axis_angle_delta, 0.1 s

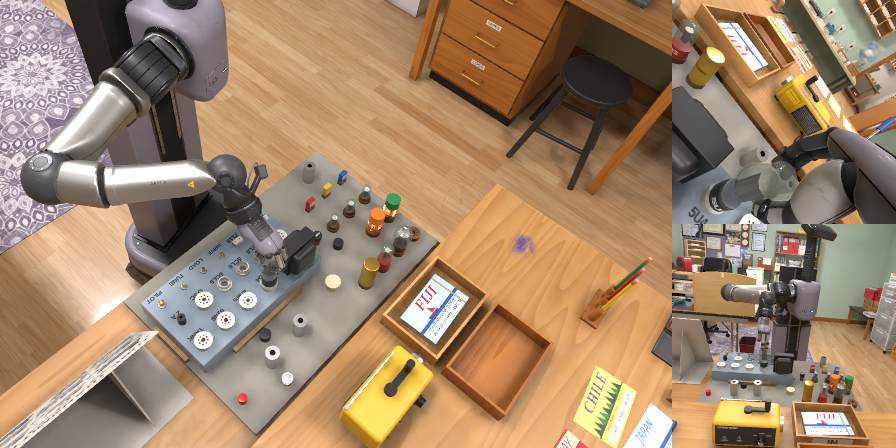R 441 -317 174, 0 -5 -100, 97 -25 1, 31, tips 13 18 104, 20 62 105, 5 60 105, -9 36 47. Base. Camera 708 -778 1089, -17 54 -82, 89 44 11

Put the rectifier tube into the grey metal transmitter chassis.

position: 0.1 0.0 -0.4; rotation: -0.12 -0.98 0.14 0.1; gripper: 1.6; thumb: 0.2 2.5 -0.7; index: -0.2 -1.5 -0.4; middle: -0.1 -1.1 -0.4; ring: 0.0 0.0 0.0
base: 0.0 0.0 0.0
